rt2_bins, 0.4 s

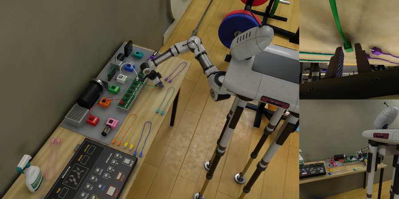R 658 -140 873, -44 -35 -83, 63 -78 0, 23. Base. Camera 209 1309 2415, 23 -62 -75, -92 -39 4

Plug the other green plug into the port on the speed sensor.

0 128 128 128 128 128 128 255 128 128 128
